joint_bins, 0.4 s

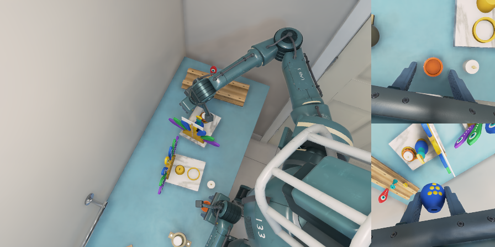R joints 95 62 -100 118 70 -80 83, 459 -280 246, 31 -12 -94, 40 91 1, 44. L joints 26 22 -87 125 8 -102 -94, 247 30 51, 34 -1 -94, -5 -100 -1, 64. Torso joints 489. Base. Camera 253 124 1163, 19 -32 -93, -91 -42 -4

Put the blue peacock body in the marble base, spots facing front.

131 107 136 155 136 125 118 80 128 128 128 128 128 128 128 149 128 128 128 128
